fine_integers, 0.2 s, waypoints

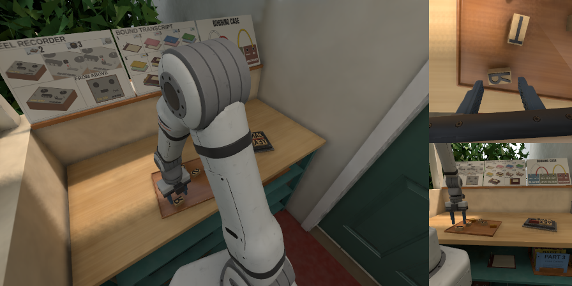R 407 136 58, 0 0 -100, 34 -94 0, 54. Base. Camera 2 123 695, 69 -24 -68, -33 -94 0
40734,13574,5779,30948,5382,-47,5372,0,0,0

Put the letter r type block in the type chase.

40638,13614,4959,30951,5386,-45,5372,-19,2,-1
